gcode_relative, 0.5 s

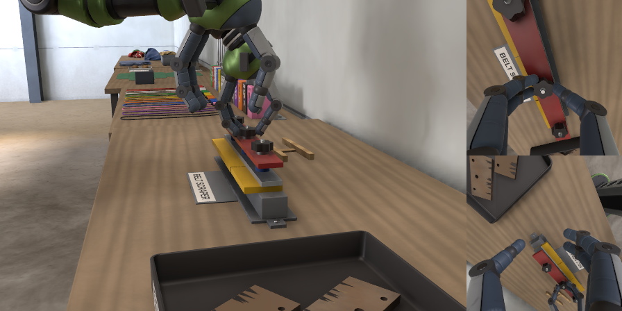R 403 -280 191, 0 0 -100, -87 49 0, 60, tips 0 -39 145, 12 38 146, -12 38 147. L 483 -39 105, 0 0 -100, 92 -39 0, 22, tips 0 20 144, 12 -18 145, -12 -21 146. Base. Camera 307 -892 280, 16 95 -25, 98 -17 -1

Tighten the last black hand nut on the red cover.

T1 G91 G1 X0.0 Y0.0 Z0.0 A0.0 B0.0 C0.0 S60.6
T2 G91 G1 X0.3 Y0.7 Z1.8 A0.0 B0.0 C0.0 S29.4
T2 M100 (thumb) 0.0 26.6 9.4
T2 M100 (index) 0.0 -16.9 5.4
T2 M100 (middle) 0.0 -22.0 6.8
